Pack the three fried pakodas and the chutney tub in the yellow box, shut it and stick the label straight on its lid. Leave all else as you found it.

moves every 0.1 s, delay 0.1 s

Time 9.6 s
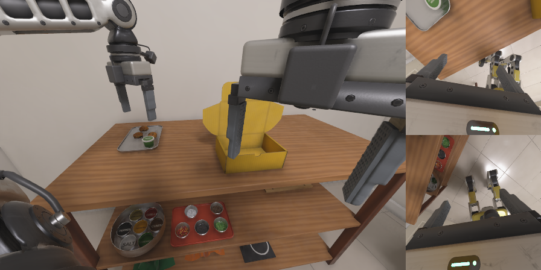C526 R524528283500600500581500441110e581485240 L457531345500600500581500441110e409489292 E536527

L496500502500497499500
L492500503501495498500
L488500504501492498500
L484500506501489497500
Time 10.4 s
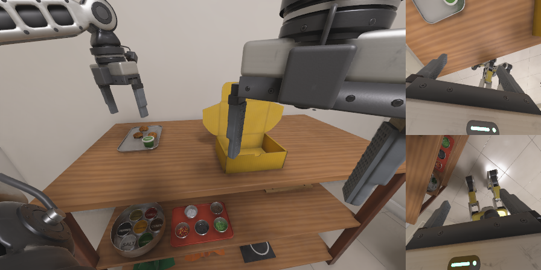C526 R524528283500600500581500441110e581485240 L446532349508600503593493465110e400498290 E536527

L475511509498481493500e485524499
L475514510498479493500e486526501
L478517511497479494500e488528503
L481520511496479494500e490530506
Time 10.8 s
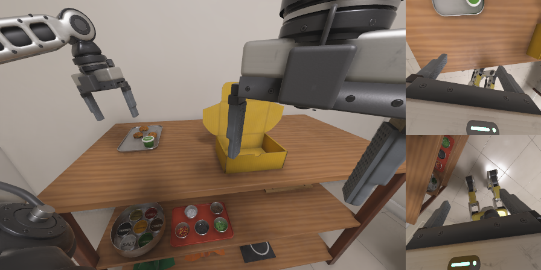C526 R524528283500600500581500442110e581485240 L436536352517599504598484490110e395506290 E536527

L485522512494479494500e493531508
L490523512494480494500e496530511
L495524513493481495500e499530514
L500524514493482496500e502528516
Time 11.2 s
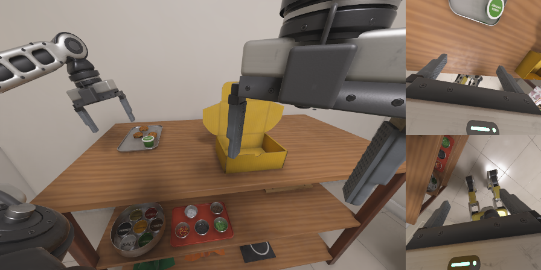C526 R524528283500600500581500442110e581485240 L430547358526597502593474526110e392522295 E536527

L505523516493483498500e506525519
L509519516493484499500e509521522
L512516517493485501500e511518522
L515512517494486502500e514513522
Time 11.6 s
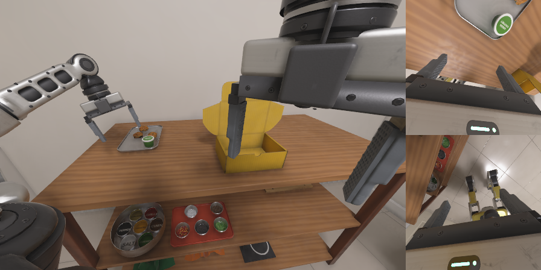C526 R524527283500600500581500441110e581485240 L432556365529596498582476551110e396532304 E536527

L517508517496486504500
L516506518497488506500e518506522
Re501499500 L513504519499489509500e518500521
L510502519501490513500e519496519
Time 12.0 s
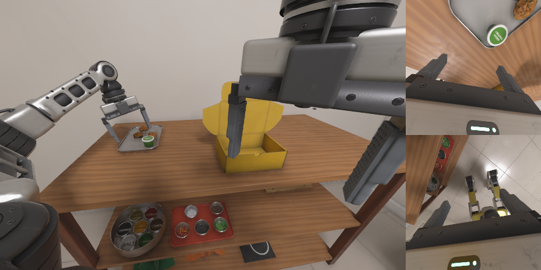C526 R524528283500600500581500442110e581485240 L439560372522597497572485568110e403535313 E536527

Re500501500 L507497521504491516500e520492519
L505494520505492516500e519490516
L501491517506492516500e516490512
L500488515507493515500e515488511
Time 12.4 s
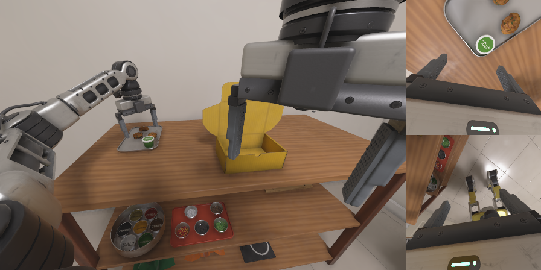C526 R524528283500600500581500441110e581485240 L441558381500600504564497576110e411531320 E536527

L500485514507493513500e513487508
L498484512507494511500e512488508
L498485510506495510500e510489505
L498487508506496509500e508491504
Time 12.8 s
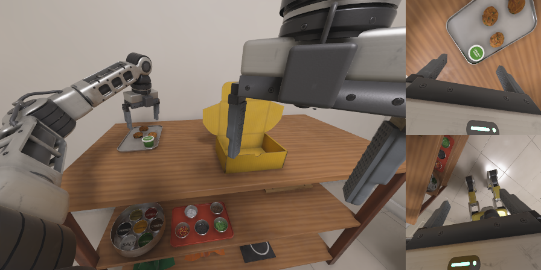C526 R524528283500600500581500442110e581485240 L441552386480597513557500582110e416526323 E536527

L498488506505496507500e506494503
L498492504503497504500e504496502
L499496502e501496499
Le500498499
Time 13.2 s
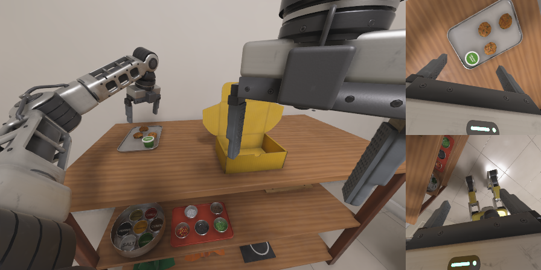C526 R524528283500600500581500441110e581486240 L440548389471594518552500585110e418523324 E536527

hold
hold
hold
L500510500500500500492
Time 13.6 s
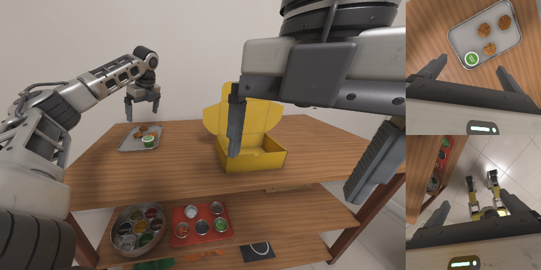C526 R524527283500600500581500441110e581485240 L440547389471594518553500585110e418523324 E536527

L500521501500500500475
L500533502
L501541501501500500484
L501545501
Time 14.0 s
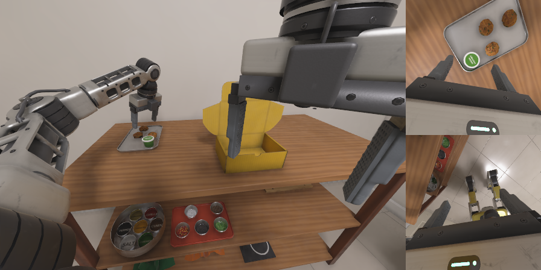C526 R524527283500600500581500442110e581485240 L441560389471594518553500585069e415528323 E536527

L500544501500500500500
L500537501
L500528500
L500519500
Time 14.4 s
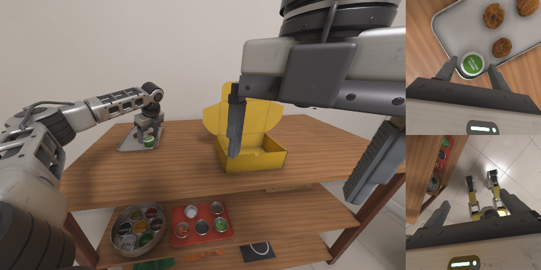C526 R524527283500600500581500442110e581485240 L441575390471594518552500585069e414531322 E536527

L500512500
L501506500
hold
L500500500
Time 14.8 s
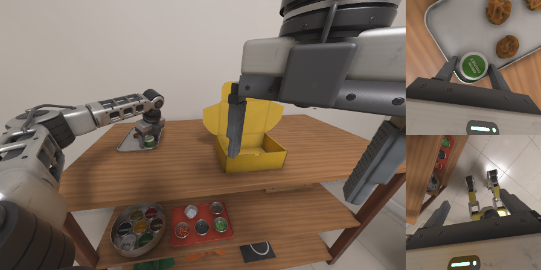C526 R524527283500600500581500441110e581485240 L441580390471594518552500585069e413533322 E536527

L500500500500500500480
hold
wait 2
L500498500
L500491500
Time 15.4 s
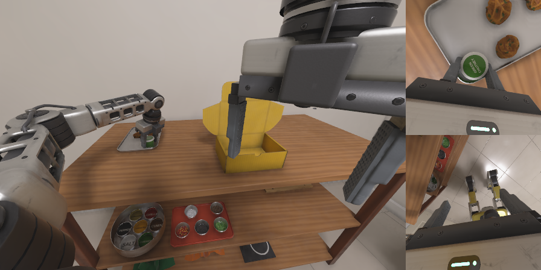C526 R524527283500600500581500441110e581485240 L441580390471594518552500585050e413533322 E536527

L500483500
L500479500
L500481500
L500489500
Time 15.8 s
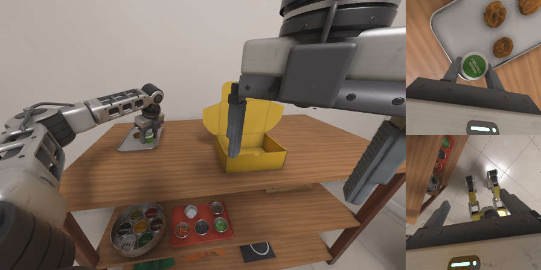C526 R524527283500600500581500441110e581485240 L441573390471594518552500585050e414531322 E536527

L500496500
hold
hold
L505491500500502500500e503494502
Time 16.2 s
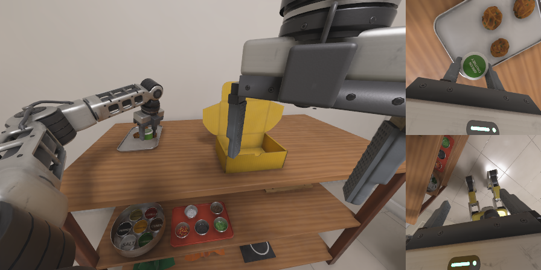C526 R524527283500600500581500441110e581485240 L441571390471594518552500585050e414531322 E536527

L512482498500505500500e505491503
L526480492500507500500
L539484485500508500500
L545487478500509500500
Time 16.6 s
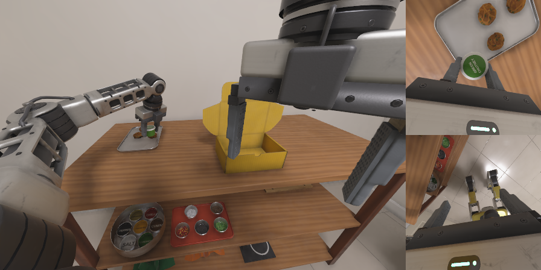C526 R524528283500600500581500441110e581485240 L449564387472594520559500581050e417528324 E536527

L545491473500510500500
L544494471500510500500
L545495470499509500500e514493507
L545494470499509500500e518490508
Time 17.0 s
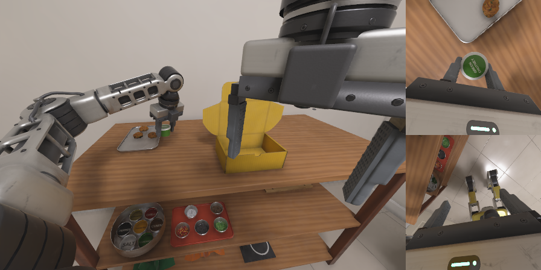C526 R524528283500600500581500441110e581485240 L468561376476594525570500571050e422526327 E536527

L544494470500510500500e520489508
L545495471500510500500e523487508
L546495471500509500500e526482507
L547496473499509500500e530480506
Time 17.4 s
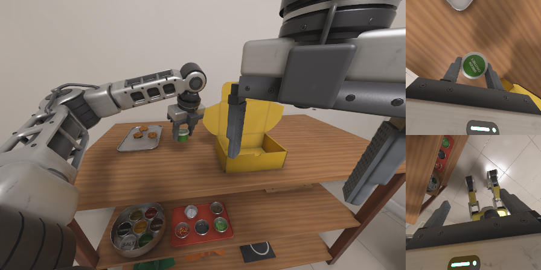C526 R524528283500600500581500441110e581485240 L485559364478594528579500562050e429522330 E536527

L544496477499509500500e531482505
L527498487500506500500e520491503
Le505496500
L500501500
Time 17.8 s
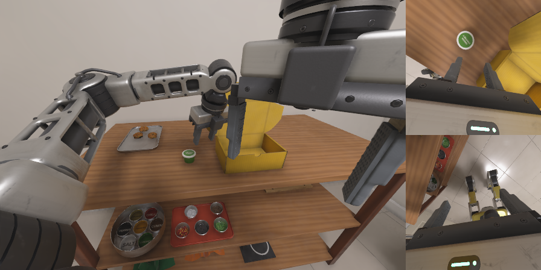C526 R524528283500600500581500441110e581485240 L502557355481594530585501552049e441515332 E536527

hold
hold
L495503503500504500500
L488507506500508500516
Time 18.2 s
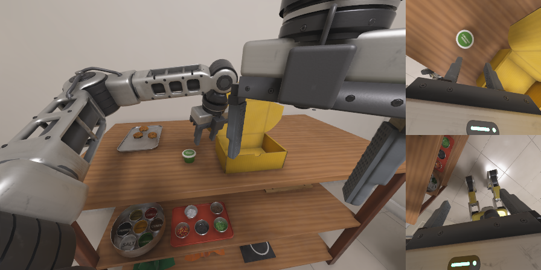C526 R524528283500600500581500441110e581485240 L502557355482594530587500550049e440515332 E536527

L484513509500512500500
L483517512500515500512
L482515513500515500500
L480512512499515500500
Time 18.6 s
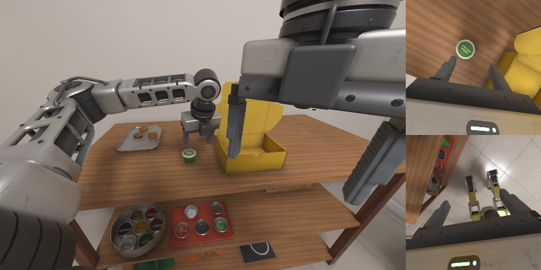C526 R524528283500600500581500441110e581485240 L494563360489594533595500532072e430520330 E536527

L483511509499514500500
L488512506500512499500
L494509503500507499500
L498504501500503500500
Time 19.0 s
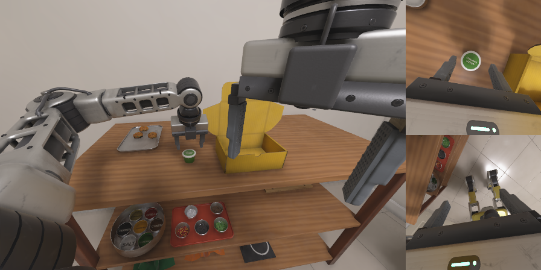C526 R524528283500600500581500441110e581485240 L489568363495594534599499515072e422525327 E536527

hold
hold
L500509500500499500496
L499519500
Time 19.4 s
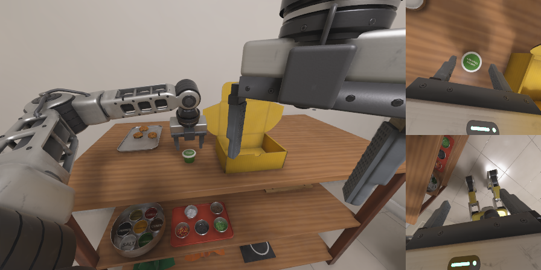C526 R524528283500600500581500441110e581485240 L489570363495594534599500514068e422525327 E536527

L499524500
L500523499
L500518500
L500512500
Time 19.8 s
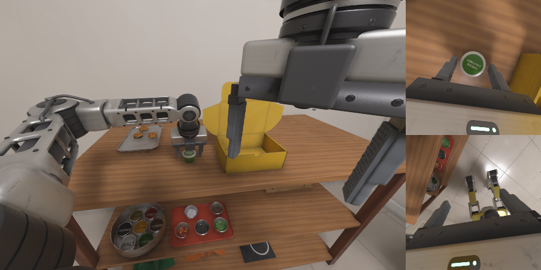C526 R524528283500600500581500441110e581485240 L489578362495594534599500515068e421528327 E536527

L500506500e501498500
L500502500
hold
L500500500
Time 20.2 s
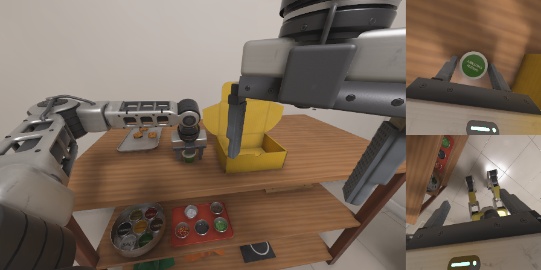C526 R524528283500600500581500441110e581485240 L489581363495594534599500515068e421528327 E536527

L500500500500500500480
hold
hold
hold
L500495500
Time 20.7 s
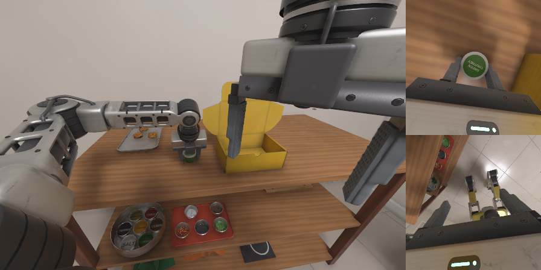C526 R524528283500600500581500441110e581485240 L489581363495594534599500515050e421528327 E536527

L500487500
L500480500
L500480500
L500485500
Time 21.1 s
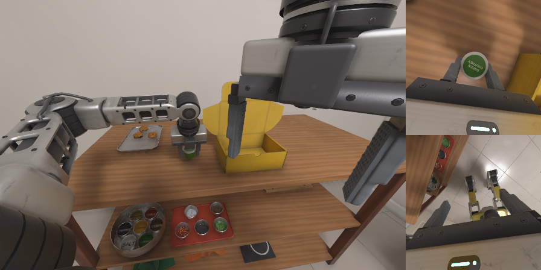C526 R524528283500600500581500441110e581485240 L489574363495594534599500515050e421526327 E536527

L500493500
L500498500
hold
hold
L503490502
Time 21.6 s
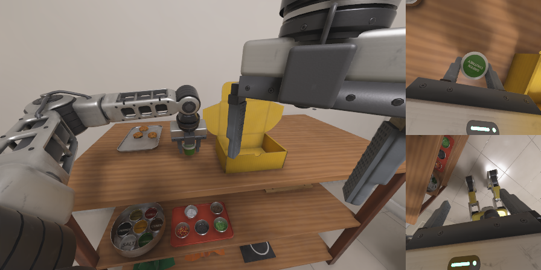C526 R524528283500600500581500441110e581485240 L489572363495594534599500515050e422526327 E536527

L508480503
L520474497500501500500
L531475487
L537479476e530480508
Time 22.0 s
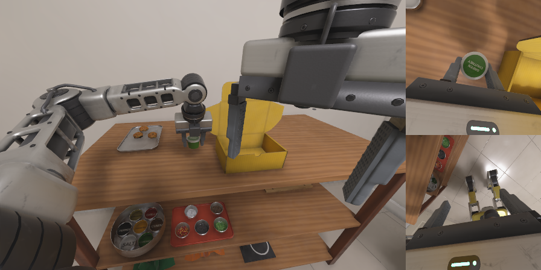C526 R524528283500600500581500441110e581485240 L497562361495594534599500514050e429521329 E536527

L537485468
L540489468500501500500
L544492474500501500500
L548495488
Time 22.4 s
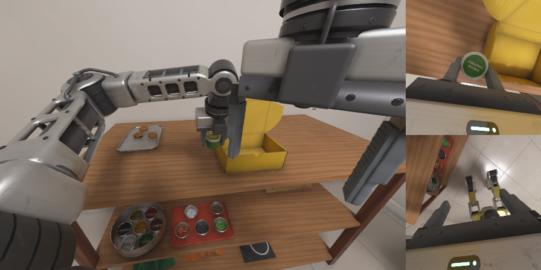C526 R524528283500600500581500441110e581485240 L514557348496594534599500513050e445514332 E536527

L549499504
L547504519e546497500
L543507529e542500498
L539510536e539505497
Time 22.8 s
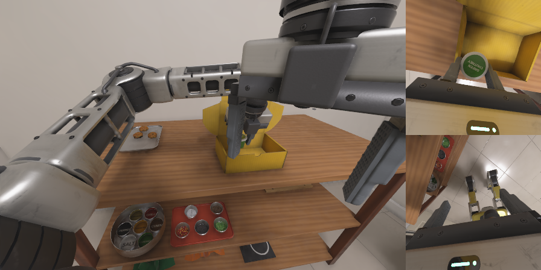C526 R524528283500600500581500441110e581485240 L532557352495594533599501513050e461512333 E536527

L535513540
L531518542501499500500
L527522540
L519527531
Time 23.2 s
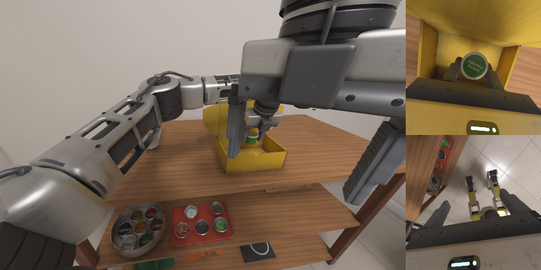C526 R524528283500600500581500441110e581485240 L549565370494594533599501515050e483519330 E536527

L510529520501500499500
L504528511
L500524505
L499518501
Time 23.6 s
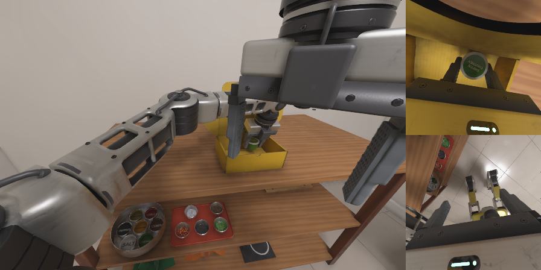C526 R524528283500600500581500442110e581485240 L552577376495594534599500515050e488526329 E536527

L499512501
hold
L500502500500500500510
L500500500
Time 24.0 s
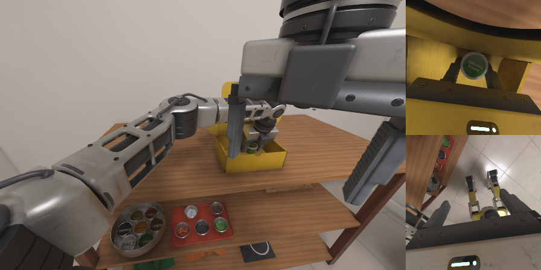C526 R524528283500600500581500441110e581485240 L552580376495594534599500515050e487527330 E536527

hold
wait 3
L500489500e500490498
L499476499
L496463498500498500500
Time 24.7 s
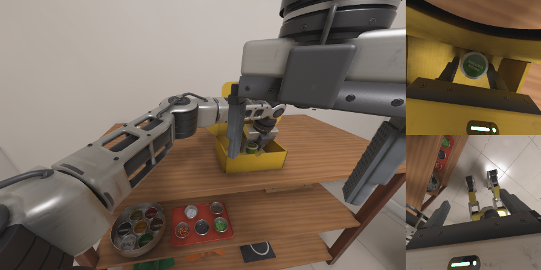C527 R524528283500600500581500441110e581485240 L552577376495594534599500514060e487524329 E536527

L490459494500496500500
L476464487500493500500
L462474479500490500500
L453482476499489500500e452486509
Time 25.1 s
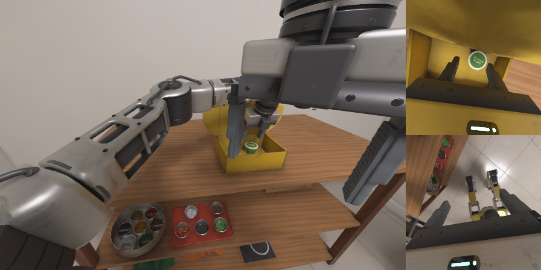C526 R524528283500600500581500441110e581485240 L544561372493594534598500522060e477516331 E536527

L449487476499488500500e451488506
L447492479500488501500e451493503
L446496482500488501500e452498501
L445500486499488500500e452502499
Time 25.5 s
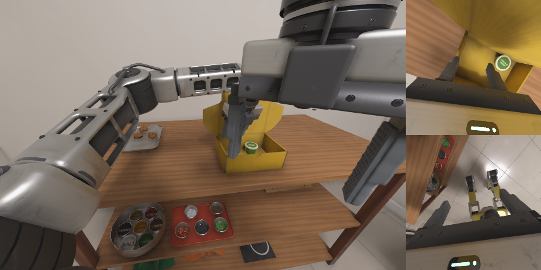C526 R524528283500600500581500441110e581485240 L522556362487594533592499538060e456512333 E536527

L444502490499488500503
L443505496499488501500
L444507502499488501500
L445509510499488501500
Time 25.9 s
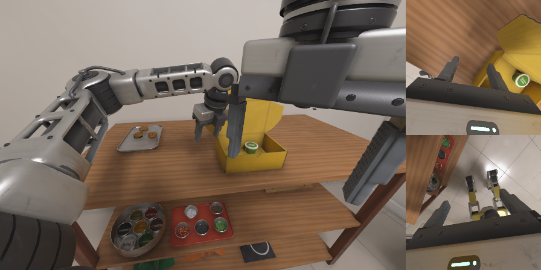C526 R524528283500600500581500441110e581485240 L498557359482594529584499554063e435516331 E536527

L447510518500488500500
L451510525500488500500e472511490
L454509530500488501503e479507491
L458507535500488501500
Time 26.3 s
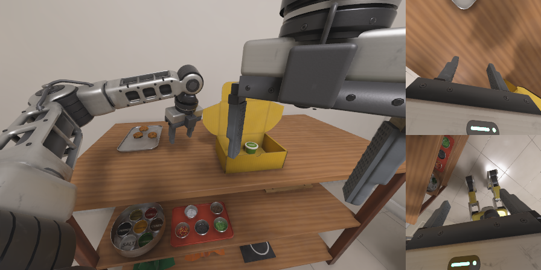C526 R524528283500600500581500441110e581485240 L476561368477594525573500568063e422522326 E536527

L461506539500488500503
L463504541500488500500
L464502542500488500500
L466501543501488500500
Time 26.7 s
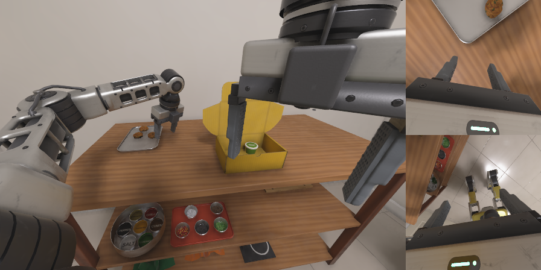C526 R524528283500600500581500441110e581485240 L459563385473594520559500580068e422524326 E536527

L467500543501488501500
L468500541501489501500e524494510
L470501537501490500500
L476505528501492500500
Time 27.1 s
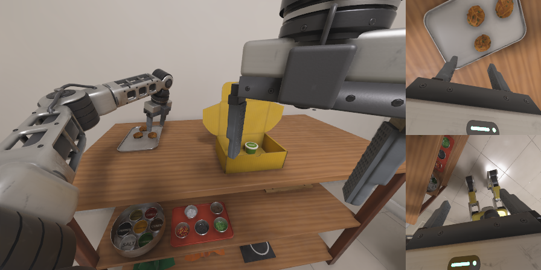C526 R524528283500600500581500441110e581485240 L446564400470594515546501589068e428523329 E536527

L485512518501494500500
L493510509501497500500
hold
hold
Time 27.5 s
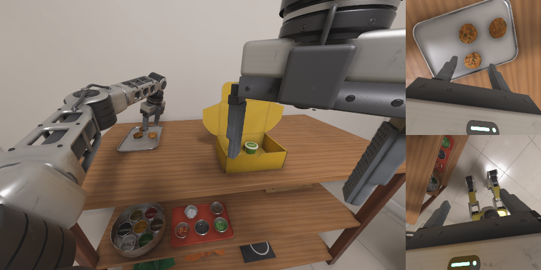C527 R524528283500600500581500441110e581485240 L438567409469594513537500593068e436524333 E536527

hold
hold
L500509501500499500497
L501519501500499500496
